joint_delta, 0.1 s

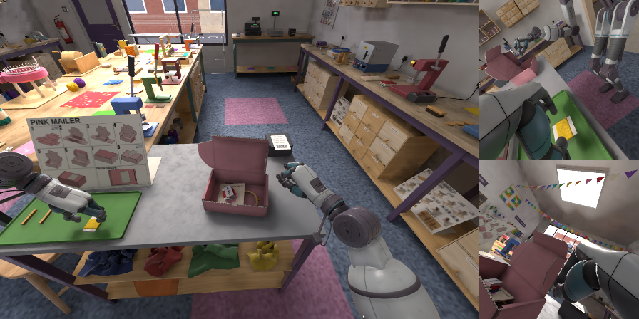R joints 14 23 -1 132 48 -33 -18, 617 -147 139, 68 40 -62, 54 30 78, 0, tips 20 48 154, 25 64 155, 9 54 93. L joints 43 83 -35 97 119 -72 -90, 516 515 35, 0 0 -100, 2 100 0, 34, tips 23 -21 137, 23 -95 139, 9 -54 93. Torso joints 482. Base. Head 0 42. Camera 198 0 602, 74 0 -67, 0 -100 0

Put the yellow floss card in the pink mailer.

R500500500500501501500501t501503499i500500500m500500500 L495488496492490503491499t500500500i500500500m500500499 B500500500
